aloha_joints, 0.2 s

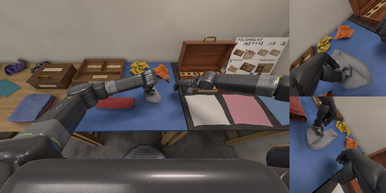R joints 95 57 -122 102 71 -26 22, 481 -243 84, 0 0 -100, 82 57 0, 44, tips 15 17 125, 21 77 126, 4 76 125, -13 77 122, -27 78 109. L joints 64 10 -80 88 31 -84 75, 503 -39 91, -5 0 -100, -100 0 5, 0, tips 13 -37 125, 18 -52 126, 4 -52 126, -13 -47 121, -28 -49 109. Torso joints 361. Base. Head 0 54. Camera 68 -3 623, 58 0 -82, 0 -100 0
[1.124, 0.181, -1.399, 1.528, 0.543, -1.469, 1.310, 0.00, 0.013, -0.037, 0.125, 0.018, -0.052, 0.126, 0.004, -0.052, 0.126, -0.013, -0.047, 0.121, -0.028, -0.049, 0.109, 1.651, 0.999, -2.135, 1.788, 1.244, -0.447, 0.380, 0.46, 0.015, 0.017, 0.125, 0.021, 0.077, 0.126, 0.004, 0.076, 0.125, -0.013, 0.077, 0.122, -0.027, 0.078, 0.109, 0.361, 0.000, 0.000, 0.000, 0.000, 0.951]

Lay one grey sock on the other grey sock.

[1.126, 0.122, -1.385, 1.362, 0.541, -1.439, 1.325, 0.00, 0.017, -0.062, 0.115, 0.019, -0.037, 0.120, 0.004, -0.046, 0.123, -0.012, -0.048, 0.122, -0.028, -0.049, 0.109, 1.650, 0.999, -2.134, 1.789, 1.242, -0.447, 0.382, 0.45, 0.015, 0.017, 0.125, 0.021, 0.077, 0.126, 0.004, 0.077, 0.125, -0.013, 0.077, 0.122, -0.028, 0.078, 0.109, 0.361, 0.000, 0.000, 0.000, 0.000, 0.950]
